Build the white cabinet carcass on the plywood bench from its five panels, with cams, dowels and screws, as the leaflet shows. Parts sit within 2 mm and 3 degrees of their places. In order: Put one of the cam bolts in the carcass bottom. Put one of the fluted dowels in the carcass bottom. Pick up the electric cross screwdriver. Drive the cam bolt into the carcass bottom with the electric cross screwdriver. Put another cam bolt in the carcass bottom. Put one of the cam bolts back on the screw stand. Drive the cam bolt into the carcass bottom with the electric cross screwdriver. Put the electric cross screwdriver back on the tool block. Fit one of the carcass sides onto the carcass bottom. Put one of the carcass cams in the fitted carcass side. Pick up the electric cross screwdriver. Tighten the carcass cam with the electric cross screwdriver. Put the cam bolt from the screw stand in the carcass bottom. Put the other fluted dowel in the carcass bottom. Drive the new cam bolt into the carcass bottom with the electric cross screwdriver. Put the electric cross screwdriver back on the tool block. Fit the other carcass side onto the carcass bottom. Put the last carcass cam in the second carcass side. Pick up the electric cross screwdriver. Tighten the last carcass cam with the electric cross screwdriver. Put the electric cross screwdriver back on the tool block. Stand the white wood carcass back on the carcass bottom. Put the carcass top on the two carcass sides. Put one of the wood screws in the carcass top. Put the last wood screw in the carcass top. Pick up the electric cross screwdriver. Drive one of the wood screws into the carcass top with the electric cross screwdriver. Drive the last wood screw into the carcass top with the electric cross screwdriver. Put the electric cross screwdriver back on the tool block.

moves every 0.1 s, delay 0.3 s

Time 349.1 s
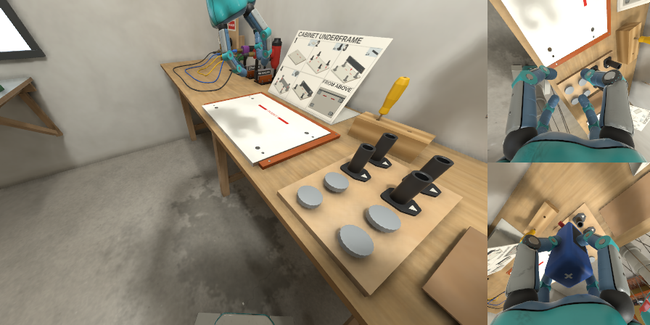C542 R620494323500600500418500443035t500477622i524500622m500525622r476500622e637445251 L505519343542591504555471579050t500532623i532500623m500468623r468500623e430449294 E502542

B462500501
B477500501
B491500500
B498500497
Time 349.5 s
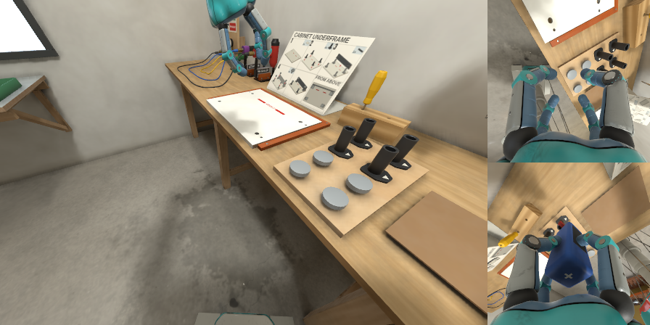C541 R620494323500600500418500443035t500477622i524500622m500525622r476500622e637445252 L505518344542591505555471578050t500532623i532500623m500468623r468500623e430449296 E502542

R500499503 B499500492
B499500485
B499499479
B499499474
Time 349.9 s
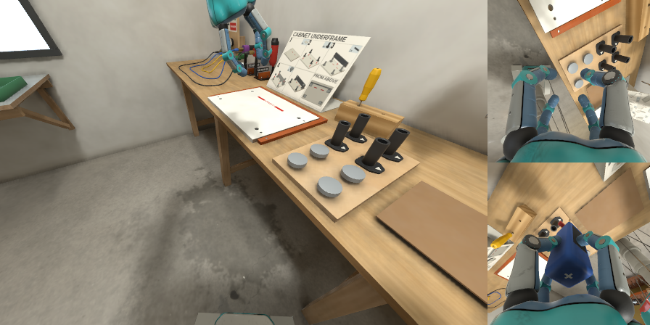C541 R620494323500600500418500443035t500477622i524500622m500525622r476500622e637445252 L506519344542591505555471578050t500532623i532500623m500468623r468500623e430449296 E502542

R500498500i453501453r548501452 B499498469
B498497465
R501497498 L501498499 B497496462
R500497497 B497495458
